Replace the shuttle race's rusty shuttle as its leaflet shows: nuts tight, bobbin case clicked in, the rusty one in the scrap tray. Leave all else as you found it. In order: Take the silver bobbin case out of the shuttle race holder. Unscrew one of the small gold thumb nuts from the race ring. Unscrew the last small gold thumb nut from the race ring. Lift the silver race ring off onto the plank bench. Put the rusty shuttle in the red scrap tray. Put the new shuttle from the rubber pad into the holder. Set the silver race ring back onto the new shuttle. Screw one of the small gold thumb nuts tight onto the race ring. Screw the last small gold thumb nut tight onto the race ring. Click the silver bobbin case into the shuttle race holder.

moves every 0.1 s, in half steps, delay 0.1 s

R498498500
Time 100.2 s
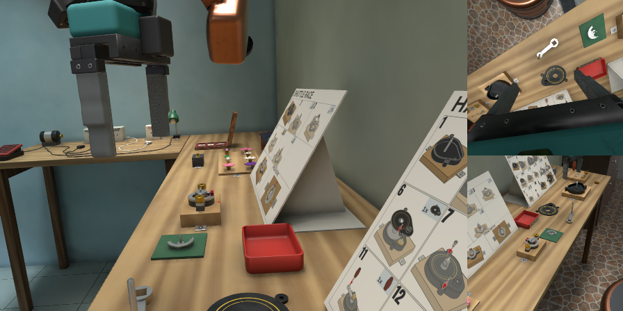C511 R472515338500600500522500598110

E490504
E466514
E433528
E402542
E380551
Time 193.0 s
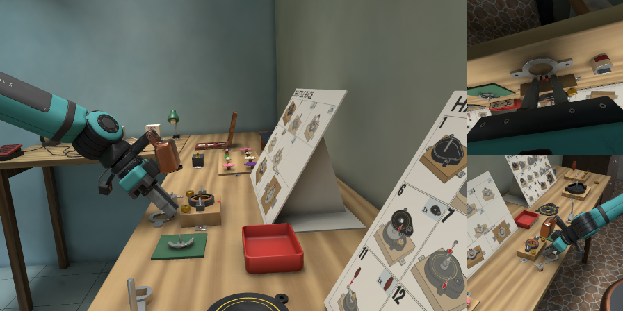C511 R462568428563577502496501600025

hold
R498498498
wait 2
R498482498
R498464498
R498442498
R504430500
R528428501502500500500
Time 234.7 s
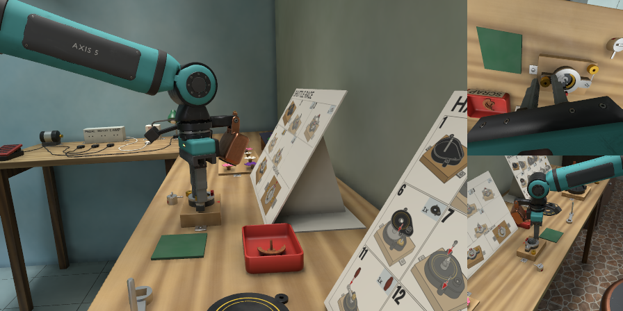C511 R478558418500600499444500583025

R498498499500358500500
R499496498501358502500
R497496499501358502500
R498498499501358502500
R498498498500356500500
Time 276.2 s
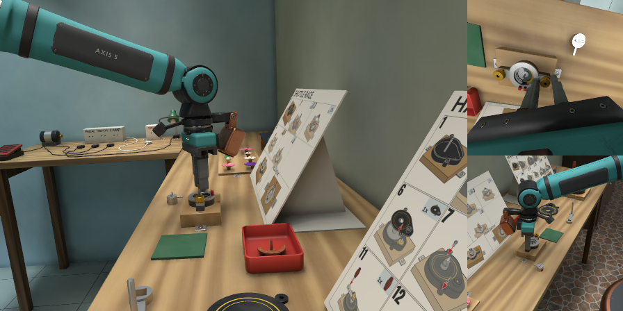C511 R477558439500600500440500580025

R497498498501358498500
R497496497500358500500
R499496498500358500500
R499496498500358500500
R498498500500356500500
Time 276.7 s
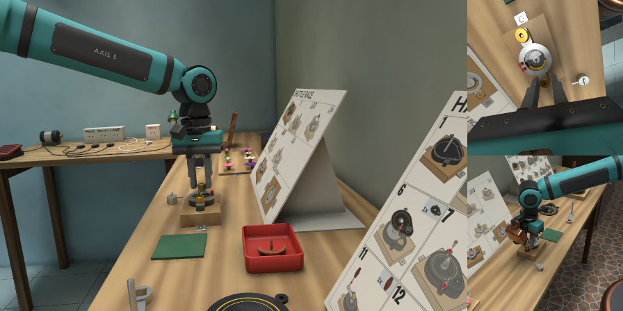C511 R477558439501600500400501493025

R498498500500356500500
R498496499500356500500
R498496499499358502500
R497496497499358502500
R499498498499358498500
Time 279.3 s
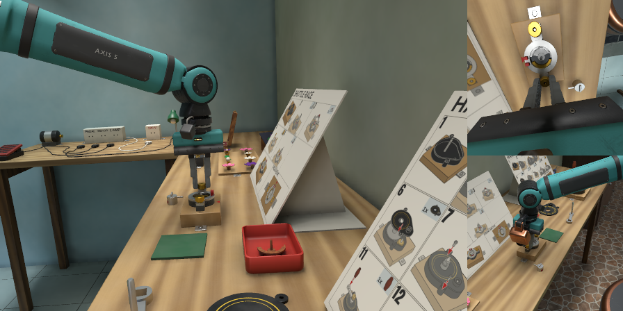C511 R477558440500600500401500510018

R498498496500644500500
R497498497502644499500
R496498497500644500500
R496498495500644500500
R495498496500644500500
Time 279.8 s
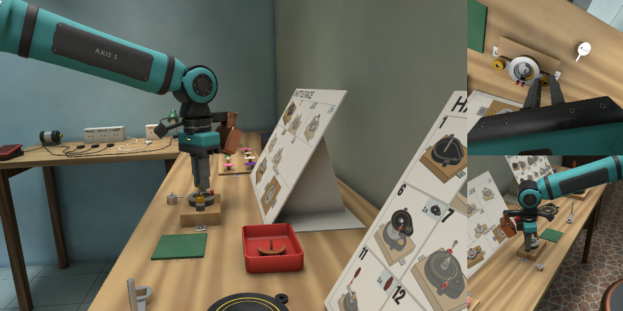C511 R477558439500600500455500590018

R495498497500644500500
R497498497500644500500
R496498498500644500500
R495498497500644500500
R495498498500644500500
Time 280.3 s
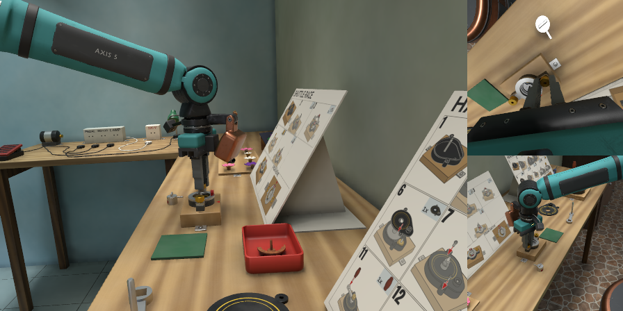C511 R477558439500600500552500585018

R496498498502644499500
R496498498501644501500
R497498498502644501500
R496498498502644501500
R496498499500644500500
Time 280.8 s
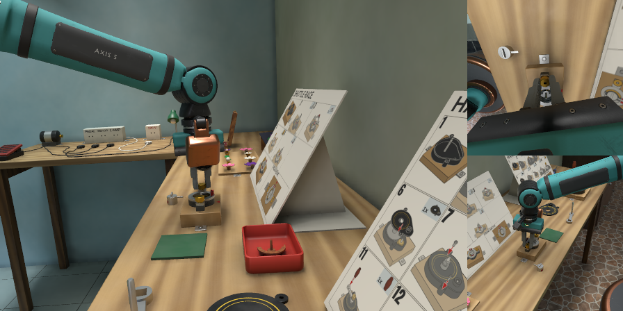C511 R477558439501600500600499501018

R496498498500642500500
R498498498500614500500
R497498499500572500500
hold
hold
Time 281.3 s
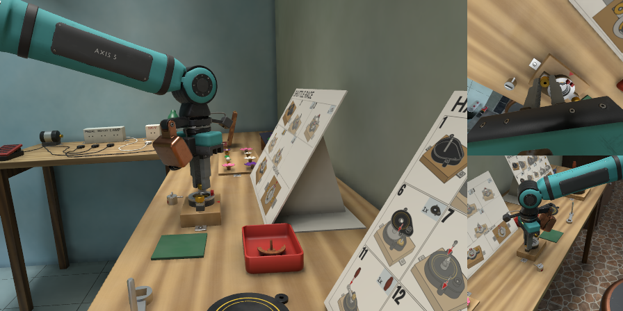C511 R477558439501600500577500436018

hold
hold
R499498498500500500510
R499498498500500500507
hold
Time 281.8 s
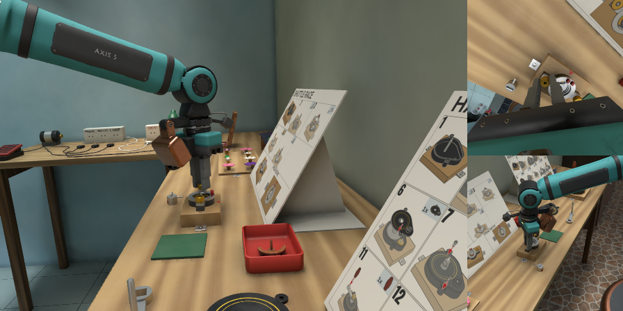C511 R477558439500600500576500435027

hold
R496496498500490500500
R496496498500450500500
R497496500500408500500
R499498498500376500500
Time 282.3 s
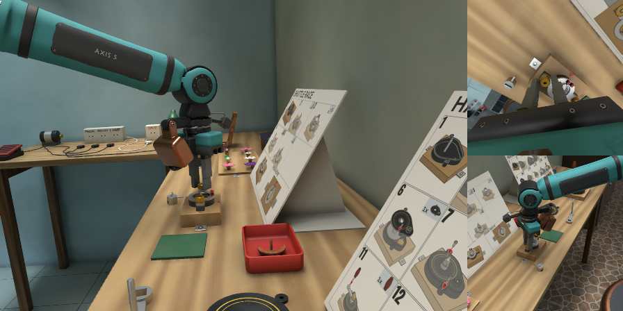C511 R477558439500600500588500453025

R499498498500364500500
R497498499500360500500
R498496498500358500500
R498496500500356500500
R498496499500356500500
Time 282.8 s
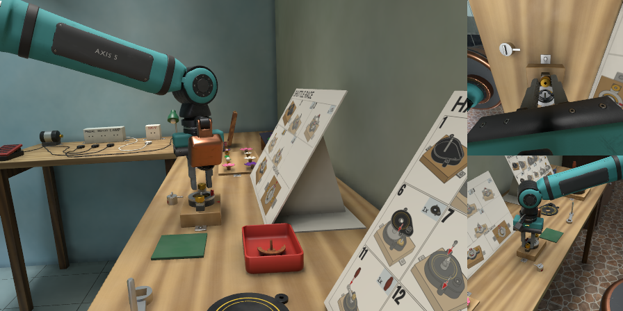C511 R477558439500600500588500547025

R498498499501358498500
R497498497501358498500
R498498497500358500500
R497496499500358500500
R498496499500358500500
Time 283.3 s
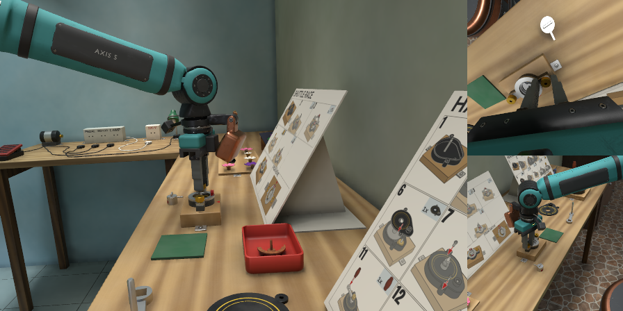C511 R477558439500600500507500600025

R498496498500356500500
R498498498500356498500
R498498499500358500500
R498498499500358500500
R499496499500358500500
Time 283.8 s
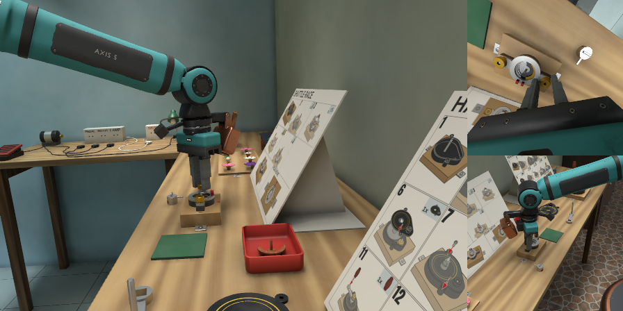C511 R477558439500600500419500559025

R499496498500358500500
R497496499500358500500
R498498499500356500500
R498498498500356500500
R498498498500356500500
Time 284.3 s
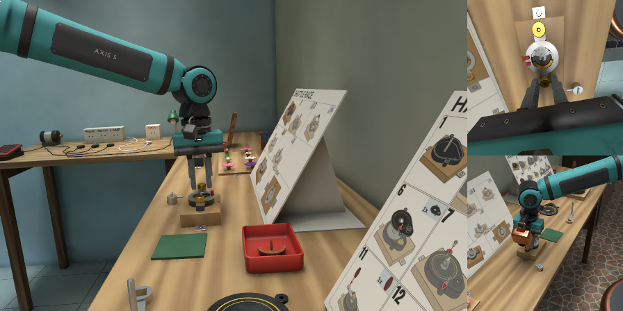C511 R477558439501600500407501463025

R498496499500358500500
R498496499499358502500
R497496500499358501500
R497498499498358501500
R497498499500368500500
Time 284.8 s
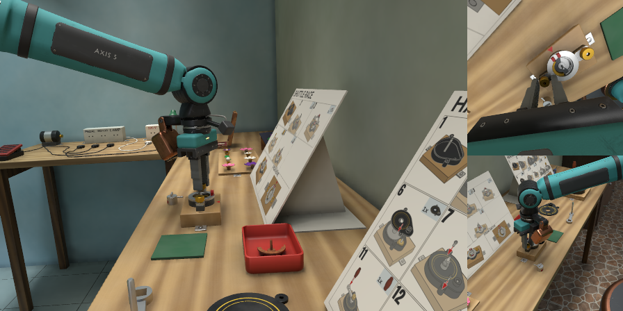C511 R477558439500600500482500402025

R498498498500406500500
hold
hold
R498496500500494500475
hold
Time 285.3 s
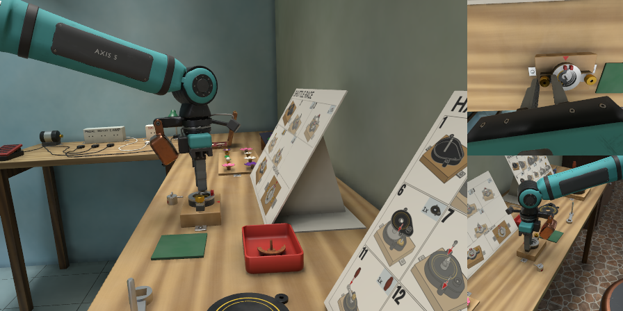C511 R477558439500600500523500403019

hold
hold
R499496498500512498500
R499496498500550500500
R498496498500592500500
R498496498500624500500
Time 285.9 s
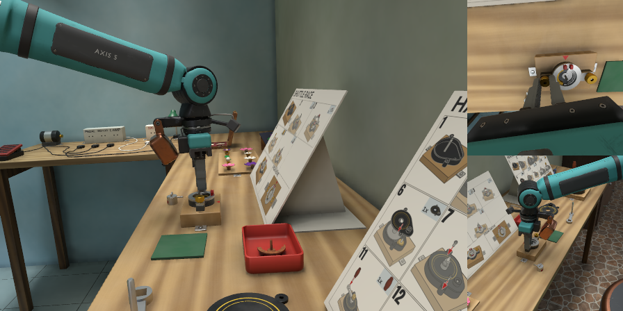C511 R476558439500600500509500400018

R498496498500638500500
R498496498500642500500
R499496496500642500500
R498496497500642500500
R499496496500644500500
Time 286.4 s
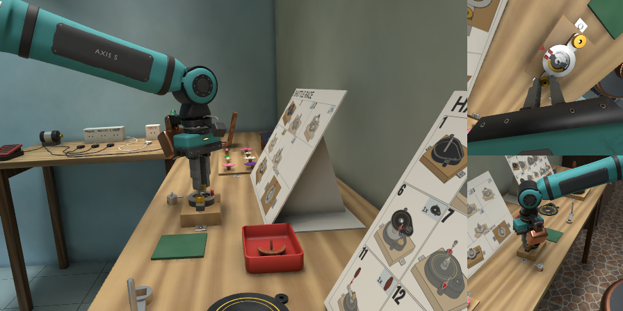C511 R477558440500600500424500435018

R498496496500644500500
R497496497500644500500
R497496495500644500500
R496496496500644500500
R497496496500644500500
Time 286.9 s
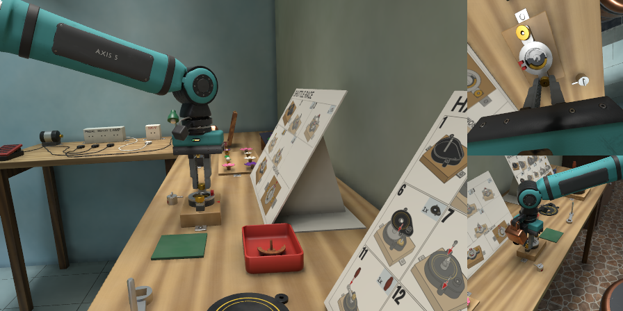C511 R477558440500600500405500530018

R496496495500644500500
R495496496500644500500
R496496496500644500500
R495496497500644500500
R495496496500644500500
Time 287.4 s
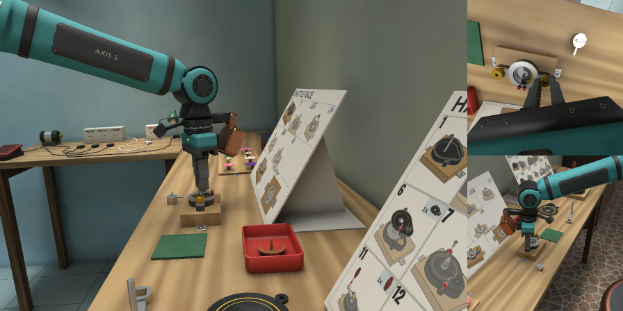C511 R477558439501600500474500597018

R494496497500644500500
R496496498500644502500
R495496497500644502500
R495496498501644502500
R496496498501644502500
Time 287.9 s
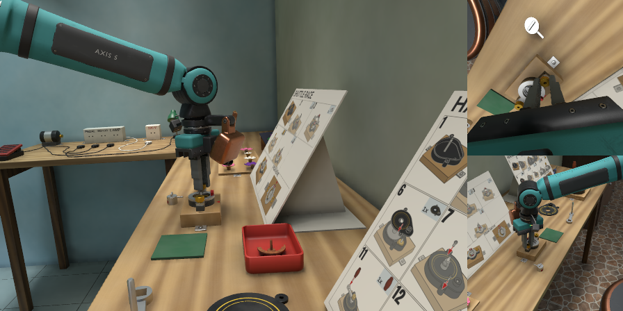C511 R477559439501600500568500573018

R496496499500644500500
R496496500500644500500
R496496499500644500500
R496496500502644500500
R496496498502634500500
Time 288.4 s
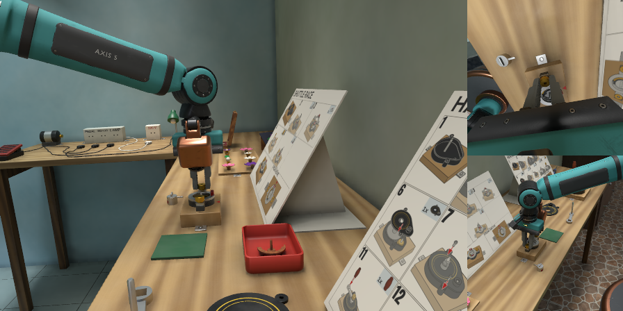C511 R477559439500600500598500481018

R498496499502594499500
R497496499500552500500
hold
hold
hold
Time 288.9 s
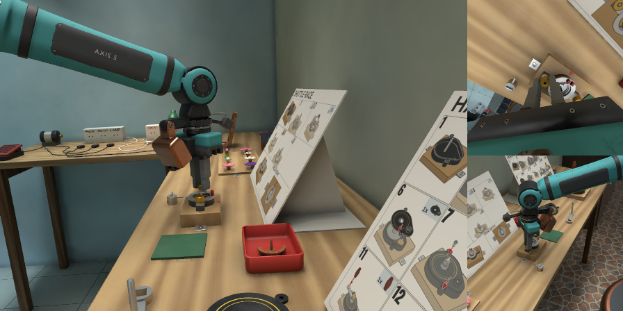C511 R477559439500600500576500435018

R497496500500500500510
R499496498500500500507
hold
R499498498
hold
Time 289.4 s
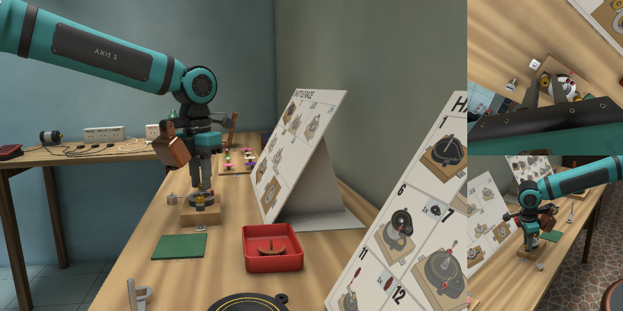C511 R477558439500600500576500435025

R497498500500472500500
R497498500500428500500
R499498498500390500500
R499498498500368500500
R497496499500360500500
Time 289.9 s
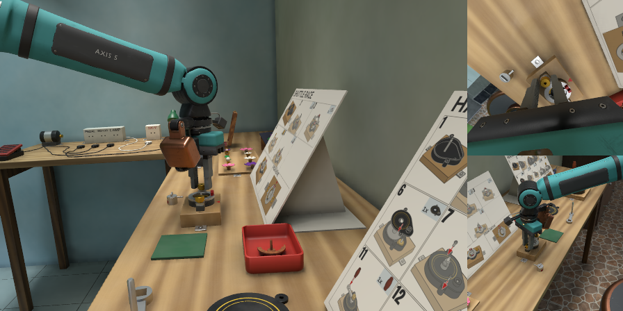C511 R477559439500600500598500479025

R498496498500358500500
R498496498500358500500
R498498498500358498500
R498498499501358498500
R497498498501358498500
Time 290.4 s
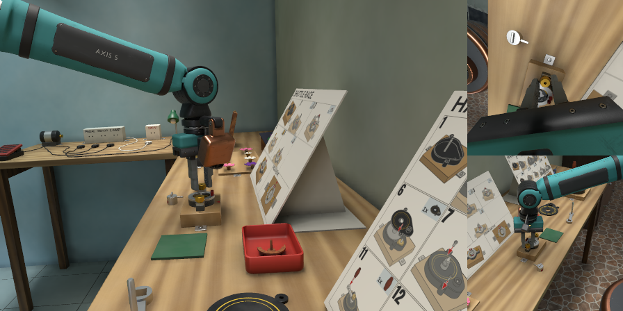C511 R477559439500600500570500571025

R496496499500358500500
R497496499500356500500
R497496499500356500500
R498498498500356500500
R498498498500358500500
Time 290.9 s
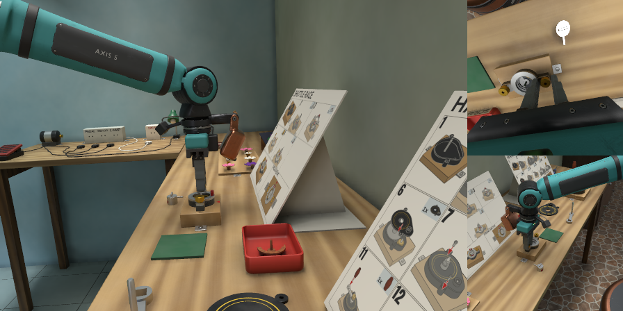C511 R477559439500600500477500597025

R499498498500358500500
R498496499500358500500
R498496499500358500500
R499496499500358500500
R499498498500358500500
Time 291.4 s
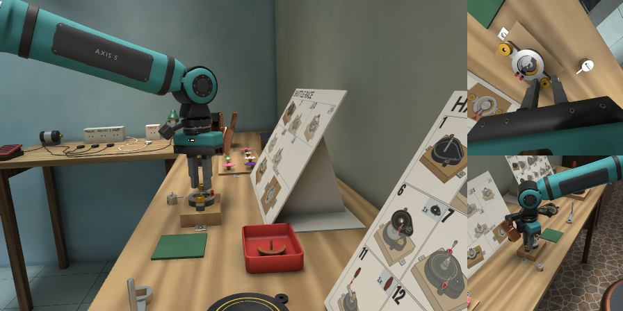C511 R477558439500600500405500532025

R497498499500356500500
R498498498500356500500
R498496500500356500500
R498496499500358500500
R498496499500358500500
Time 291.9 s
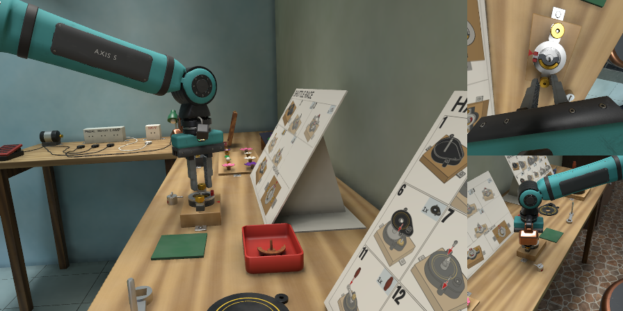C511 R477559439501600500423500437025

R498496499500358500500
R499498498498358501500
R497498499498358501500
R498498499498386501500
R498496498500428500500
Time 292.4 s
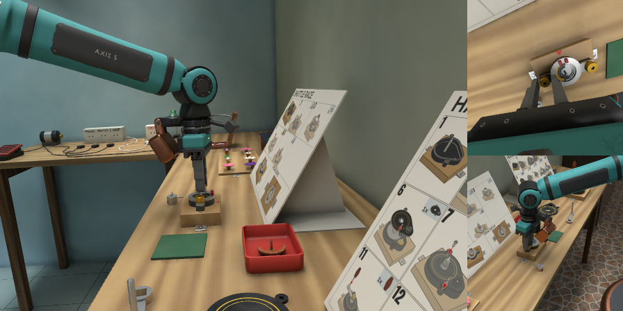C511 R477559439500600500509500400025

hold
R498496498500490500475
R498498500
hold
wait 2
R499498498500528500500
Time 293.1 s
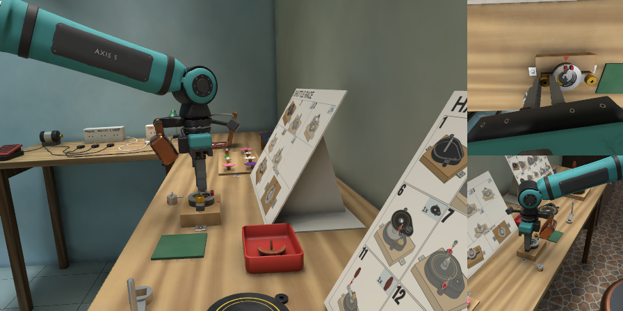C511 R477558439500600500523500403018

R499498498500572500500
R498498498500610500500
R498498498500632500500
R498498498500640500500
R497498497500644500500
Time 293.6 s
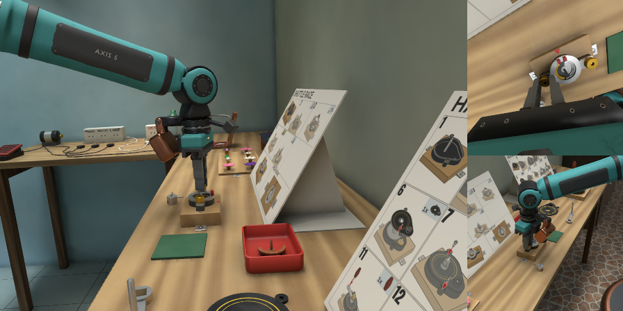C511 R477558439500600500465500406018

R498498496500626500500
R498498497500598500500
R497498497500570500500
R497498498500556500500
R497498496500552500500
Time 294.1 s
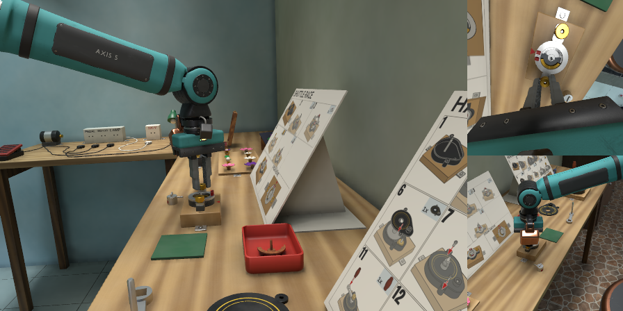C511 R477558439500600500411500455018

R497498496500550500500
R497498497500550500500
R497498497500548500500
R497498497500548500500
R496498497500548500500
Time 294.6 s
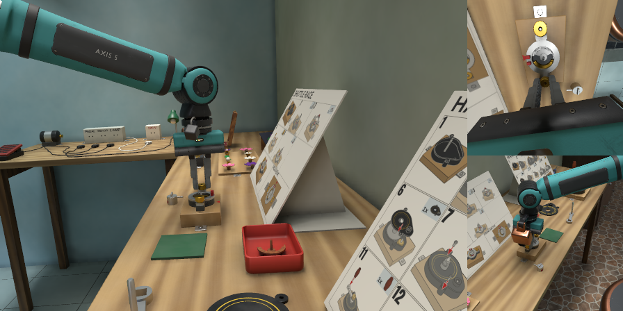C511 R477558439500600500401500487018

R496498498500550500500
R496498498500550500500
R496498498500550500500
R498498498500548500500
R497498496500548500500
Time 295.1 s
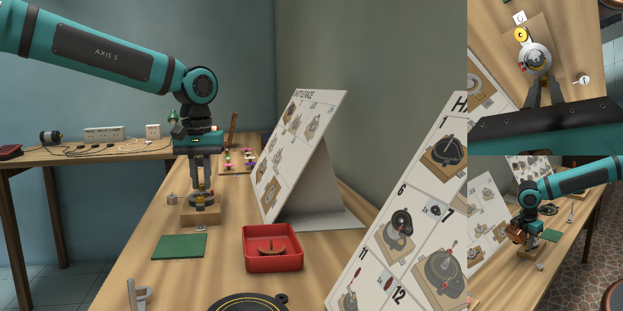C511 R477558439500600501402500521018

R497498497500550500500
R497498497500550500500
R497498499500496500500
hold
R497498499500478500500
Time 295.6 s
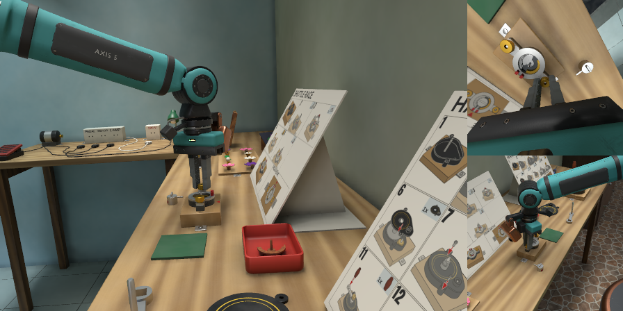C511 R477559439500600501409500541018

hold
hold
R497498499500532500500
R497498499500564500500
R497498499500592500500
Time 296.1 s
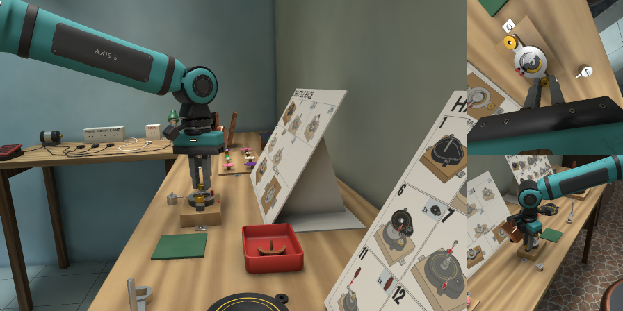C511 R477559439500600501410500543018

R499496498500602500500
R499496498500604500500
R499496499500604500500
R498496499500606500500
R498498499500606500500
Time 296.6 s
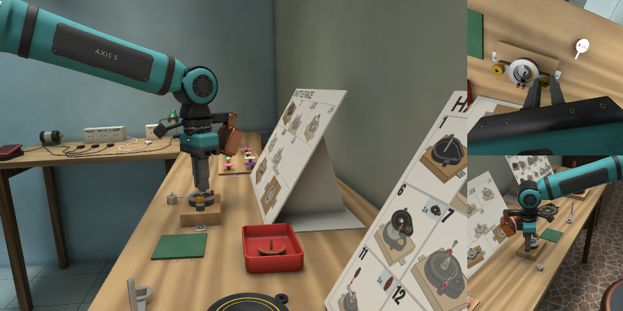C511 R477558439500600500458500591018

R498498499500606500500
R498498498500600500510
R498498498500574500500
hold
R498496498
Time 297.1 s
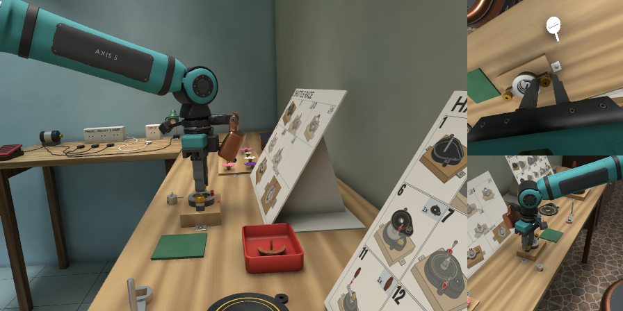C511 R477559439500600501523499597028

hold
hold
hold
R498480499
R496466501499500498500
R484464509497496490500
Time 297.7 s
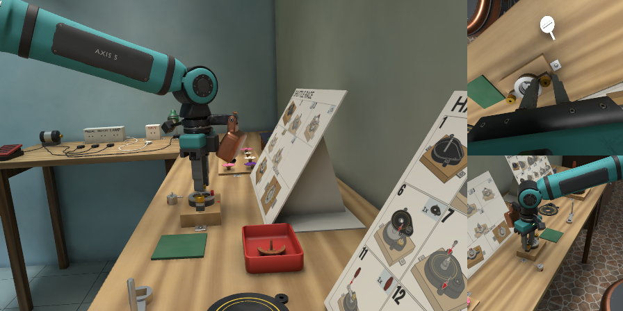C511 R477557439500600500526500596028

R467476517494490479500
R457488524492484469500
R451496527493482463508
R453500527493482461500
R453502528494480458500
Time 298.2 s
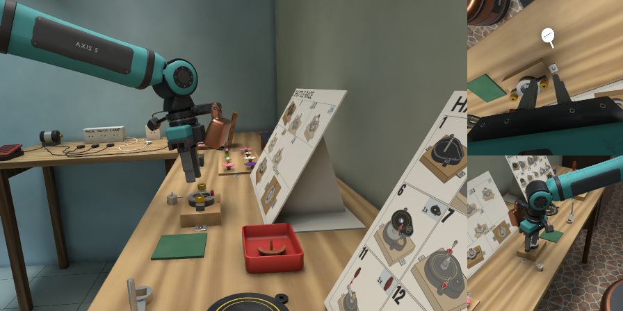C511 R470554443517598497518500598036

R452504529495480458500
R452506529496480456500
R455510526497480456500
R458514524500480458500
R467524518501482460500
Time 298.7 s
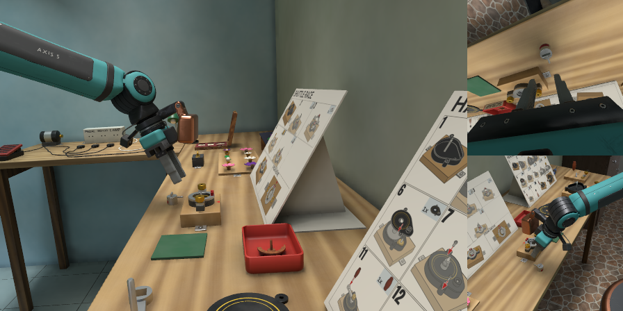C511 R461556449546589497505501600036

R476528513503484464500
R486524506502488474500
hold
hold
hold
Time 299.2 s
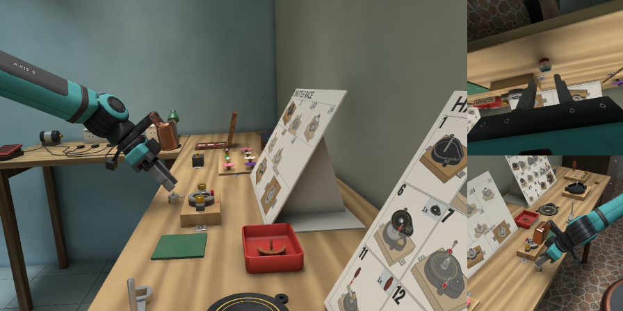C511 R458560451563578502496500600036

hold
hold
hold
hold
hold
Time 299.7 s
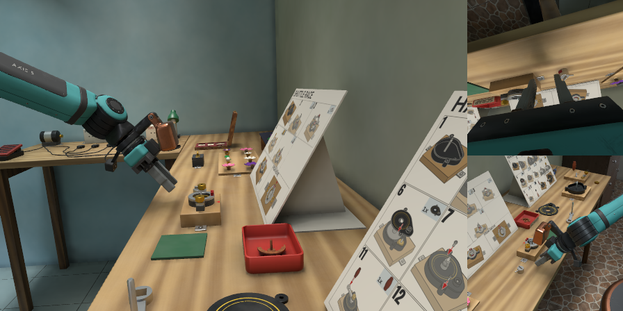C511 R458561451563578503496500600036

hold
R508478510500474500500
R517464521500450498500
R526462528500436498500
R530474531500436498500
